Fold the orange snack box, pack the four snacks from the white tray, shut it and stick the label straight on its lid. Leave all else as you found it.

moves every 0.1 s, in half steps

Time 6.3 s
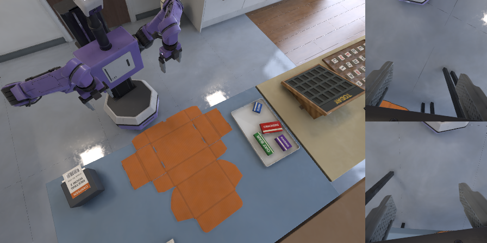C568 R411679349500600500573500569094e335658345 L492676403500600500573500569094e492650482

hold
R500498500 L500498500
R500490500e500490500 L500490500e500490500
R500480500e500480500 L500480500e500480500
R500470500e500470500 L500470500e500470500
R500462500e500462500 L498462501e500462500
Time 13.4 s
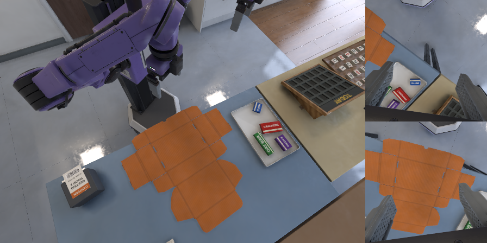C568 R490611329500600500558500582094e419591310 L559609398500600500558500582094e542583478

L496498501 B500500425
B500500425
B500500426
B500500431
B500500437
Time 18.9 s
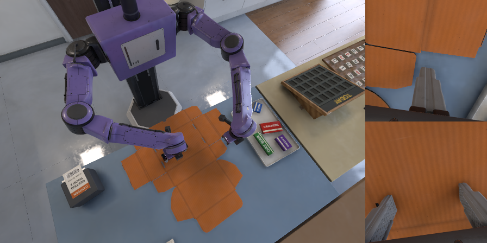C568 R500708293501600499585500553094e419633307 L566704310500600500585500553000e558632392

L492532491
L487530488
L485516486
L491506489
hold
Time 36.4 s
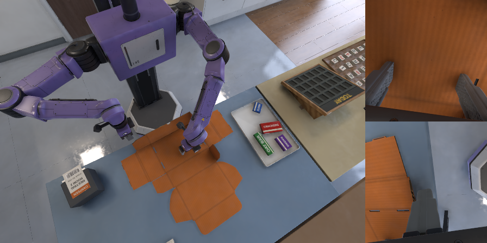C568 R447693307511597480451522584000e358636322 L519708302500600500586500551094e540629379

hold
R502506496
hold
hold
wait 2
R503502495
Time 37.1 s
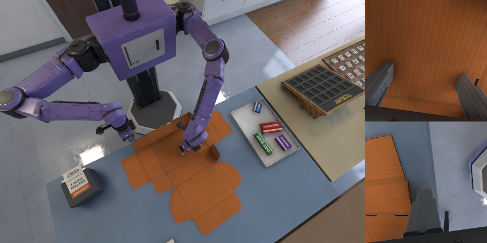C568 R448696307511597480451523584000e358636322 L519708302500600499586500551094e540629379

R503502492
hold
hold
hold
R505514488
R510522478
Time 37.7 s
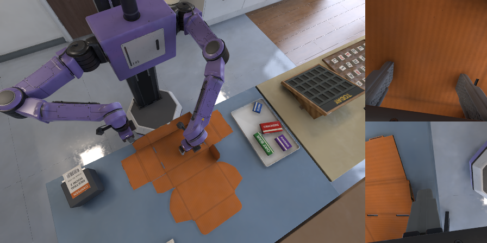C568 R448697306511597480451523584000e359637322 L519708302500600499586500551094e540629379

R523516459
R537500448500498500500e535502473
R543492458503498500500
R544494481504500502539
R545500506505500503500
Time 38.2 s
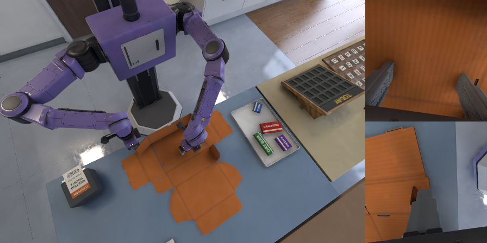C568 R455697298511598481451522584000e366636316 L519708302500600499586500551094e540629379

R549504521505500503540
R548504525503500503540
R546506529503498500540
R544504523503498500500
R540504519504500502496e541502483
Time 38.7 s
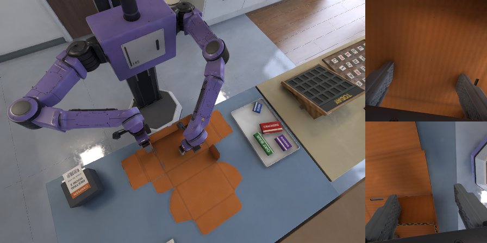C568 R465697304510598483450519584081e377635311 L519708302500600499586500551094e540629379

R539504514507500505500
R538504510510500505481
R535502504512500505500
R531502502514500507478
R525504502515500508500
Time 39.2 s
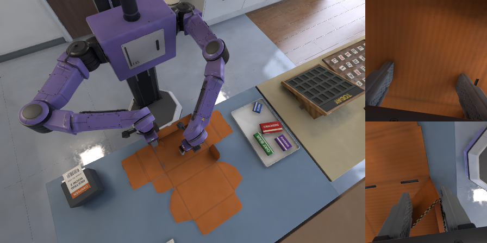C568 R473697307506599491450511586037e387634308 L519708302500600499586500551094e540629379

R521504503515500508480
R515504503516500510500
R511502501516500510489
hold
R507502496505498503500
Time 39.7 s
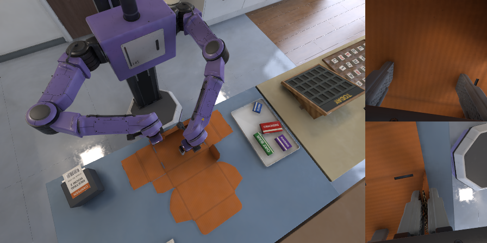C568 R475697308499600502450498586012e393633306 L519708302500600499586500551094e540629379

R507502496503498500500 L500524500501500502500
R506502495500498500500
R497502490489498493500
R486502483478498487532e457510508
R465500477473498484500e429516516
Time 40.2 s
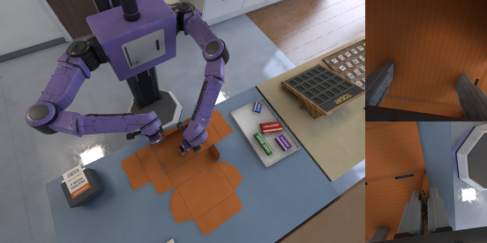C568 R475697308502600496449504586021e391634307 L519708302500600499586500551093e539629379

R449494478476500484540
R457466487484500490530
R475434490493504495500
R491424474502522499500
R497438447507546499500
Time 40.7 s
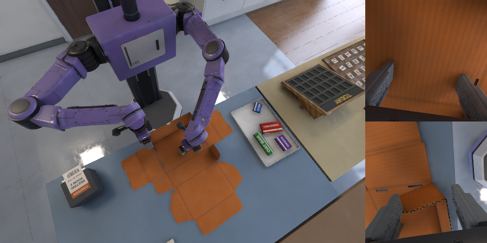C568 R466687304509598485454518587074e378631311 L519708302500600500586500551093e540629379

R502470422510566499500e519482494
R507498407510576499489e535492489
R512516400510578499500e541498486
R513520399510580499481e544500486
R511522399509580498500
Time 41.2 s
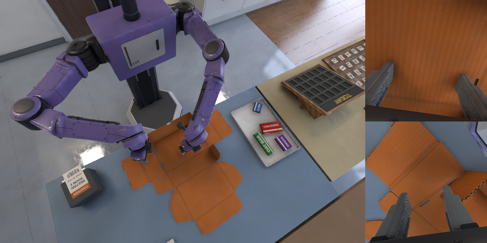C568 R468685284502599490510510599044e385629309 L519708302500600500586500551093e540629379

R511524399509580498482
R511524399509580498500
R512528400509580498483
R512540406507580496500e563516491
R514556415507578496492e566528494
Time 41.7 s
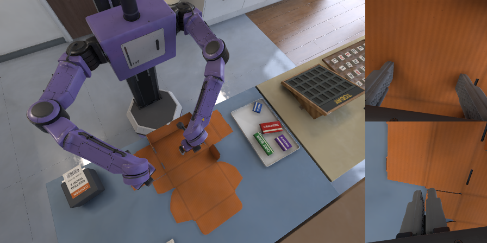C568 R470691262499600497568502573008e399629306 L519708302500600500586500551093e540629379

R514574430506558498500e563540496
R514580446502534499500
R510562468500514500500
hold
hold
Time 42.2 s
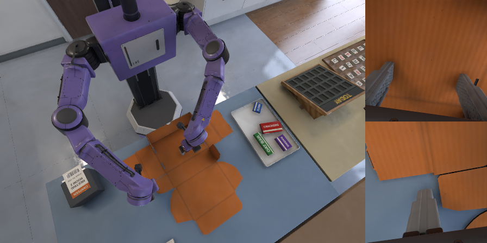C568 R472704251500600501586500551000e410636306 L519708302500600500586500551093e540629379

hold
hold
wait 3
R503506497
hold
hold
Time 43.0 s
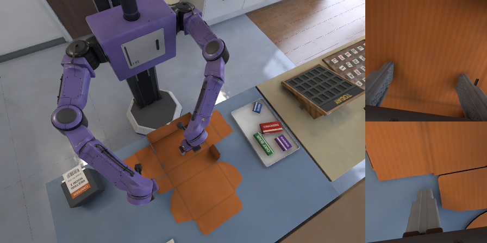C568 R472704251500600500586500551000e410636306 L519708302500600500586500551093e540629379

R502504496
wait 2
R509520498
R514532498
R520532502
R521516506
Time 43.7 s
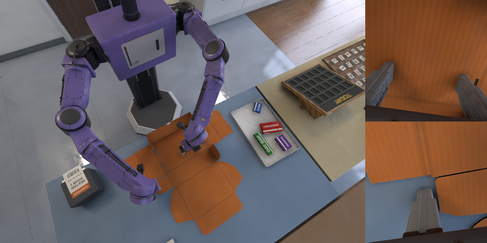C568 R474708252500600500586500551000e413638306 L519708302500600500586500551093e540629379

hold
R508506501
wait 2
R504502499
R504498499
R506490498
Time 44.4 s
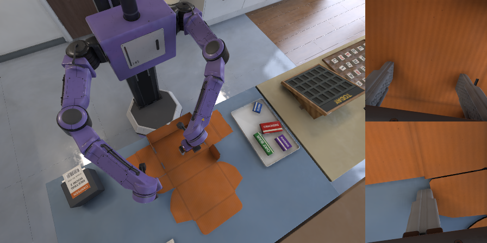C568 R475708252500600500586500551000e413638306 L519708302500600500586500551093e540629379

R507484499
R508476501
R510472502502498496500
R513472502510498484500
R515474505520500467500e468510496
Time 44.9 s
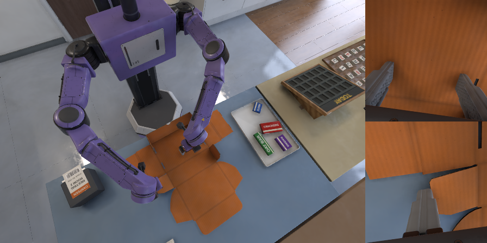C568 R476702253503600501585497552000e412635306 L519708302500600500586500551093e540629379

R518478506526500457500e463520497
R521480509528500452500e462526498
R526482512526500457500
R531484515524500461500
R540488519521500469500
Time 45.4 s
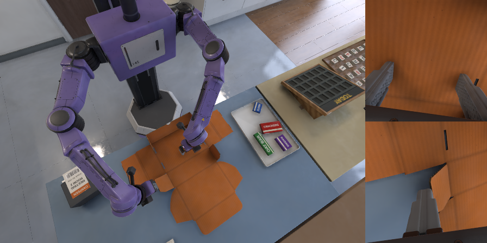C568 R480696255536591521578458547000e405640306 L519708302500600500586500551093e540629379

R548492522515500477500
R549492524505500493500
R551494525497500508500
R552504527490500519500
R552518527485500526500e543486500
